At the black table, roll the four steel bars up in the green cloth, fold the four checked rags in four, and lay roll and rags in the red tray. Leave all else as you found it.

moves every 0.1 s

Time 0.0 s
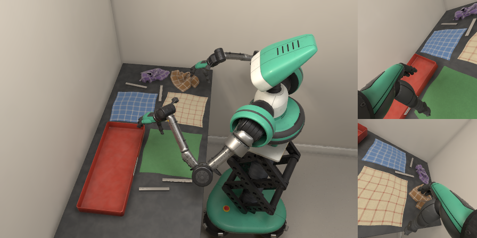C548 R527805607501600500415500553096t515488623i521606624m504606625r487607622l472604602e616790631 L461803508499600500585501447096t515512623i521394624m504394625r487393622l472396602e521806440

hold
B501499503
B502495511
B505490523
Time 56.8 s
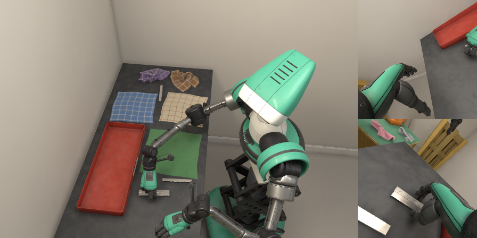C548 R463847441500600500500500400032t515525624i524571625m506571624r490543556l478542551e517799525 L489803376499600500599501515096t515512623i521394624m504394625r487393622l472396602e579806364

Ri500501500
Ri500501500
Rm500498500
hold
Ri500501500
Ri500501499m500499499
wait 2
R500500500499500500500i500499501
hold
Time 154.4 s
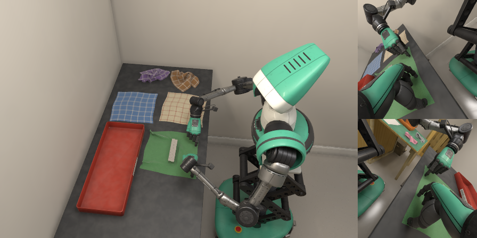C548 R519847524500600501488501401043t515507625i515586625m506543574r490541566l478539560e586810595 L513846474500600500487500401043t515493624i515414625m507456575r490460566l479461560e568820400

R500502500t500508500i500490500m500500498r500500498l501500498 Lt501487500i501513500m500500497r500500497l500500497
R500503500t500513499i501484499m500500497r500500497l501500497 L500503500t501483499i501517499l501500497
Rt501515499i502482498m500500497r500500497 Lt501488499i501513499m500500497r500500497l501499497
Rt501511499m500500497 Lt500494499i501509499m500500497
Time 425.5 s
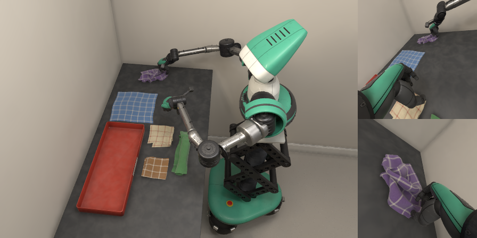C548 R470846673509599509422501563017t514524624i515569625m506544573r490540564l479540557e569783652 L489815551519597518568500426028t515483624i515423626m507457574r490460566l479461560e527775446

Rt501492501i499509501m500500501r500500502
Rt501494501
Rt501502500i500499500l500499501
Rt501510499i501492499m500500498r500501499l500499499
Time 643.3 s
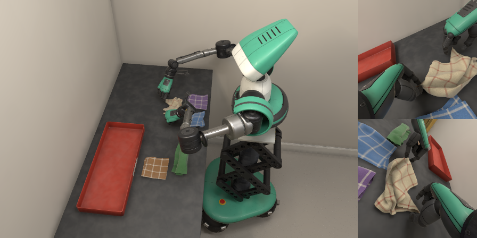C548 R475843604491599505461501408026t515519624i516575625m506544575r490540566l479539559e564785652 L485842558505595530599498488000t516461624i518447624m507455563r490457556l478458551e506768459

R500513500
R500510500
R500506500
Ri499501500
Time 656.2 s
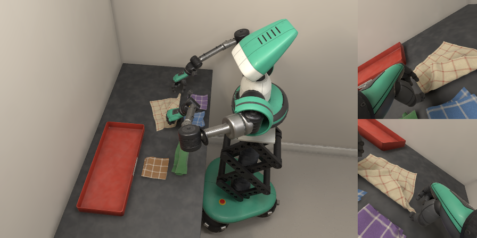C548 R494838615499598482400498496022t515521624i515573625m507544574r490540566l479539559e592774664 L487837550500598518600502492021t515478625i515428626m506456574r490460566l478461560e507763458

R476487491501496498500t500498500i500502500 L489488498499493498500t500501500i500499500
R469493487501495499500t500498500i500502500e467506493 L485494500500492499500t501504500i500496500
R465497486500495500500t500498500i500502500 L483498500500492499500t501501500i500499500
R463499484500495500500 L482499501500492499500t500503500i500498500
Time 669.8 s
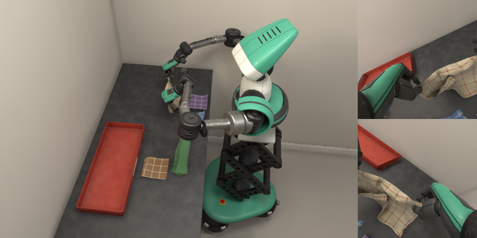C548 R481808609501599483400501499000t516540623i517555624m507545563r489543556l478542551e576770661 L481805557501598518600499503000t516460624i516445625m506455563r490457556l478458551e506751464

R522465505499507500500 L510463505500508499500
R522465504499507499500e511493503 L509463505500508500500e504484498
R521467504500506499500e515488505 L509465505500507500500e505484499
R519472504500505499500 L509469504500506500500e504486498
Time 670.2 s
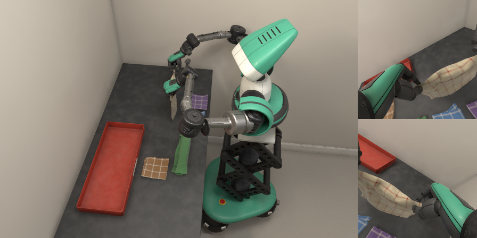C548 R488796610500598482400502507000t516540623i517555624m507545563r489543556l478542551e583767663 L485792559502598517600499493000t516460624i516445625m506455563r490457556l478458551e507745463

R515476503500504500500 L507475503500505500500
R510483501500503500500 L505482502500504500500
R506491501500502499500 L502491501
L500496500
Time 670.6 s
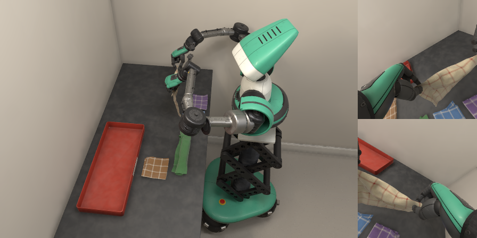C548 R493788611499598482401502512000t516540623i517555624m507545563r489543556l478542551e586763664 L487785560503598517599499488000t516460624i516445625m506455563r490457556l478458551e508742463

hold
hold
hold
hold
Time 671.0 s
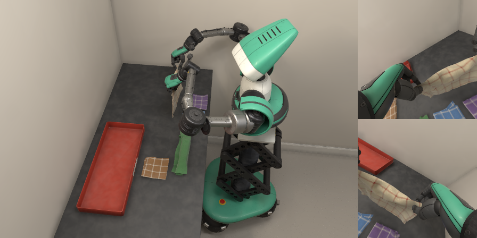C548 R493788611500598482401502512000t516540623i517555624m507545563r489543556l478542551e586763664 L487785560504598517599499488000t516460624i516445625m506455563r490457556l478458551e508742463

hold
hold
hold
hold
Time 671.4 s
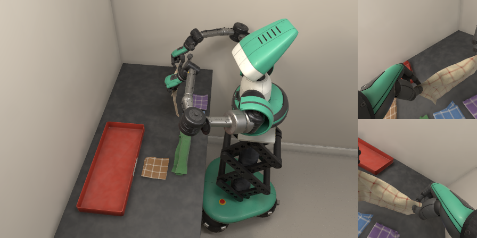C548 R493788611500598482401502512000t516540623i517555624m507545563r489543556l478542551e586763664 L487785560504598517599498488000t516460624i516445625m506455563r490457556l478458551e508742463

hold
hold
hold
R502502499 L501502500
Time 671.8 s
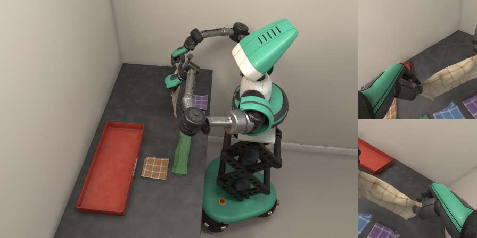C548 R493788611500598482401502512000t516540623i517555624m507545563r489543556l478542551e586763664 L487785560504598517599498488000t516460624i516445625m506455563r490457556l478458551e508742463

R504505499 L502505500
R507509499 L504510499
R509513500 L506514498
R510518499 L506519498
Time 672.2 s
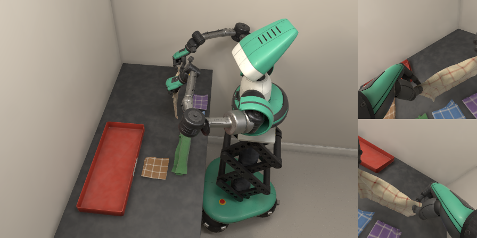C548 R496793611500598482401502512000t516540623i517555624m507545563r489543556l478542551e588764664 L489789559504598517599498488000t516460624i516445625m506455563r490457556l478458551e508743462

R508521500 L504521499500501499500
R502522500500500499500 L498523500
R494523501500500498500 L491524500500500498500e498509501
R485524501500500498500 L484525501e498508502
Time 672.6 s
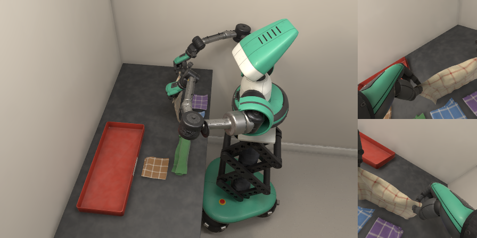C548 R496802611501598482401504512000t516540623i517555624m507545563r489543556l478542551e590765664 L487799559506598517599496488000t516460624i516445625m506455563r490457556l478458551e507747462

R480526502500500498500 L479525502500500498500
R476525503500500498500 L476526503499500498500
R474527503500500498500 L474528503500500498500
R472527503 L472528503500500499500
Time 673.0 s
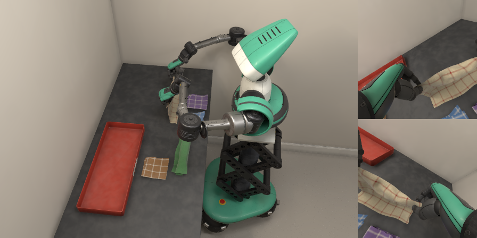C548 R486812612505598482401507512000t516540623i517555624m507545563r489543556l478542551e582769663 L478809561509598516599493488000t516460624i516445625m506455563r490457556l478458551e505752464

R472527503500500499500 L472528503500500499500
R472527503500500499500 L472528503500500499500
R472527503 L472528503500500499500
R472526504500500500500e478508490 L472527503e497511510
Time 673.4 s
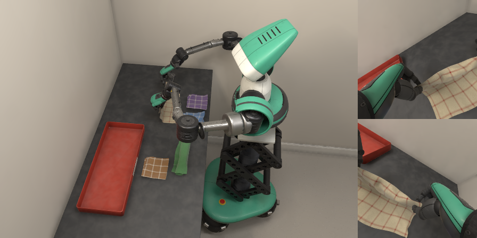C548 R475823614506598482401509512000t516540623i517555624m507545563r489543556l478542551e573774659 L466821562511598516599491487000t516460624i516445625m506455563r490457556l478458551e504759467

R473525504 L473526503500500499500
R474523503500501500500 L474525503
R474523503 L475524503
R474522503500500500500 L475524503
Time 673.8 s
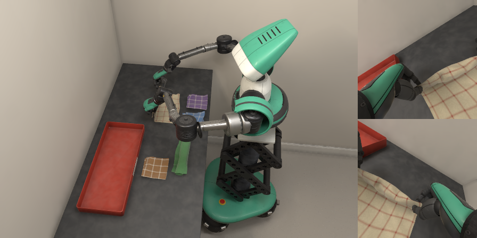C548 R466832615507598481401510512000t516540623i517555624m507545563r489543556l478542551e565778655 L457830563512598515599490487000t516460624i516445625m506455563r490457556l478458551e503764472

R474522503 L475523503
R475519503500500500500 L475521503500499500500
R477517503 L477519503
R478514503 L478516503e500508516
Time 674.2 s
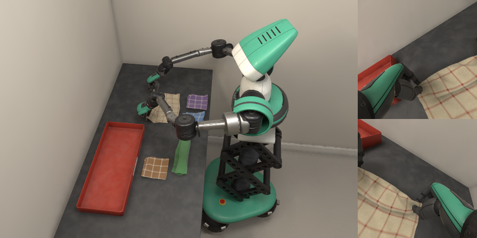C548 R456840616509598481401511512000t516540623i517555624m507545563r489543556l478542551e557782648 L447838564513598515599489488000t516460624i516445625m506455563r490457556l478458551e502769479

R479512502 L480513502t501488496i502511496
R482509502 L482510502i502510496
R486507501t500510497i501491497 L486509502t501489496
R490504502t500508498i500493498 L490505501501500501500t500493498i501507498m500500502r500501502l500501501
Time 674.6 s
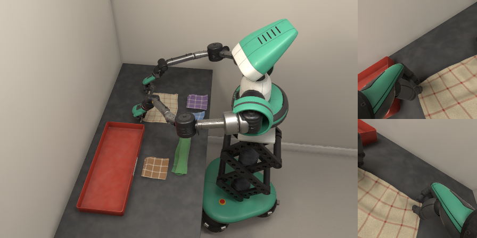C548 R449845617508598481401511512000t516540623i517555624m507545563r489543556l478542551e551784642 L440843565513598516599489488000t516460624i517445625m506455563r490457556l478458551e503772484

R493503501t500507498i500494498 L494503500t499500500i500500499m500500504r500501503l501501503
R496501501501500502500t500504499i500497499m500500502r500499502l500500501 L496501500500500502500t499506500i499495500m500501506r500502508l501502507
R497500500t500498500i500501500m500498507r501498506l501498505 L497500500500500502500t499505501i499496501m500501508r500501505l501502506
R498500500500500502500t500491501i499507501m499499507 L498500501t500509501i499493501
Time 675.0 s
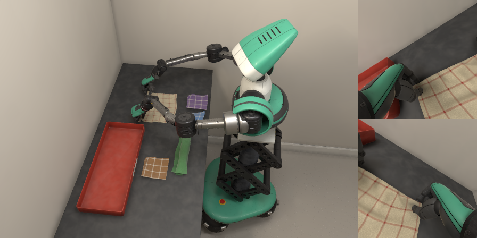C548 R446846617507598482401509512000t515539624i516556625m507544567r490541560l478540554e549784641 L437844565511598516599491488002t515465624i516441626m506456571r490459563l479461558e503773485

R498500500t499494501i499505501m499499508l501498506 L498501501500500501500t500505500i499496500m500501504r500500502l500500502
R498501501500500501500t500491501i499508501r500500502 L498501501500500501500t500506500i499495500m500500502l500500502
R498500500t500497500i500502500r500500502 L498500500500500502500t500501500i500498500r500500502
R497500500500500502500t500493500i499506500m500500502l500500501 L498500500t500505500i500495500r500500502
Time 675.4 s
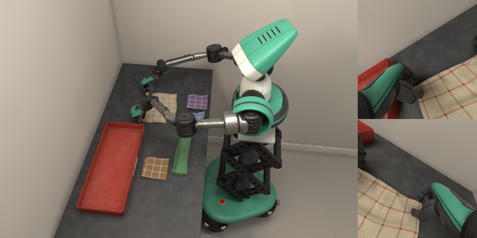C548 R445846617505598482401508512008t515530625i516563625m506544574r490541563l479539559e549785641 L436845566509598516599493488009t515471625i515436625m506456574r490459565l478461560e503773486

R497500500t500499500i500501500m500500501r500500502l500500501 L497500500t500502500i500498500
R497500500t500495500i500506500 L497500500500500501500t500506500i499494500
R497500500501500501500t500499500i500502500r500500502 L496499500t501502500i500498500
R497499500t500494500i499507500 L496500500501500501500t501506500i500493500
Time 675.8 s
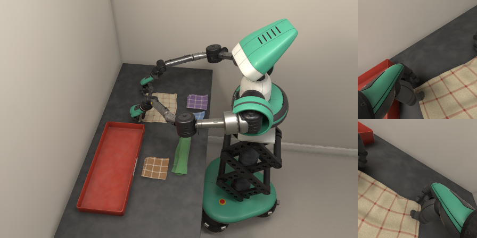C548 R444846618503598482401506512015t515526625i515567625m506544574r490541565l478539560e549785640 L435845566508598516599494488016t515475624i515431625m507456574r490460566l478461560e503774487

R497500501500500501500t500499500i499501500 L496500500501500501500t500502500i500498500
R496499501500500502500t500494500i500506500 L497500500500500502500t500506500i500494500
R496499501t500499500i500501500 L497498501t500502500i500498500
R496496500t500494500i500506500 L496496501500500502500t500506500i500495500
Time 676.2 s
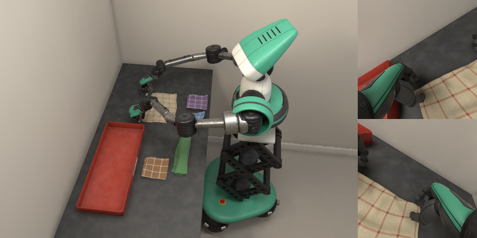C548 R442846618502598482401504512021t515522625i515572626m506544574r490541566l478539560e548785639 L433845566506598516599496488024t515480624i515426625m506456574r490460566l478461560e503774487

R496493500500500501500t500499500i500501500 L496493501t500502500i500498500
R497488500500500502500t500494500i500505500 L496488500t500504500i500496500
R499483500i500504500e501491505 L498483500500500501500i500498500
R504480501 L504480499
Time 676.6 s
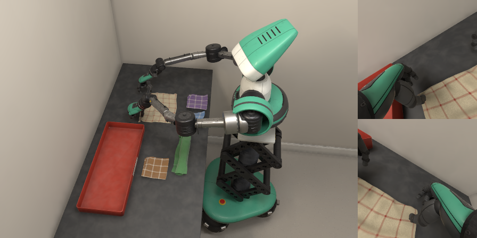C548 R441841618500598482401502512030t515516625i515578626m506544574r490541566l478539560e548783640 L432840566504599517599498488030t515484624i515422625m506456574r490459566l478461560e503772487

R510480500 L512480498e498486487
R518485499 L520484496e498486483
R525489498 L527488496e500488479
R531493498500500500500 L533493495500500500500e501492477
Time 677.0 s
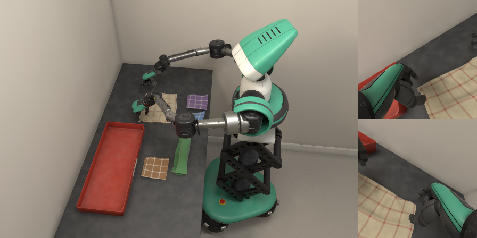C548 R449835617500598483401502512031t515515625i515578626m506544574r490541566l478539560e553781646 L441834565504599517599498488030t515485624i515422625m506456574r490459566l478461560e502767480

R533495498 L536494494e501493479
R531497499 L534496494e502494481
R527497499 L530497495e502495485
R519497499 L521498497
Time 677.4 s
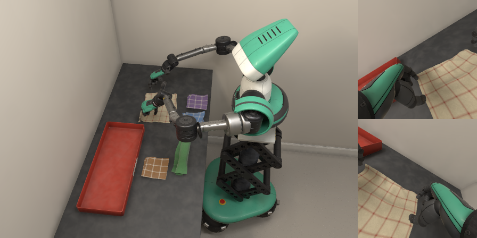C548 R460833617499599483401501512031t515515625i515578626m506544574r490541566l478539560e563779653 L453832563503598517599499488030t515485624i515422625m506456574r490459566l478461560e503765472

R513499499 L514499498
L506499499
R502500500
hold
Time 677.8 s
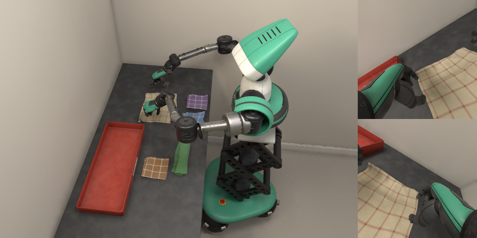C548 R462833617500598483401502512031t515515625i515578626m506544574r490541566l478539560e566779655 L456832562504599517599498488030t515485624i515422625m506456574r490459566l478461560e503764471

L500500500
hold
R499501500 L500501500
R498504501 L500504500
R496509502500498500500 L499509501t500501500i500499500
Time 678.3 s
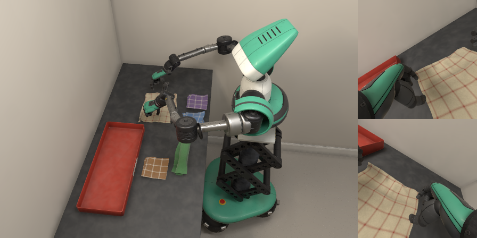C548 R462834617500598483401502512031t515515625i515578626m506544574r490541566l478539560e565779654 L456833562504599517599498488030t515485624i515422625m506456574r490459566l478461560e503765471

R494514504500497500500 L498515503500499500500
R493518505500496500500t501499500i500501500 L498519504
R493520505500496500500 L498520504500499500500
R494518503 L498518502
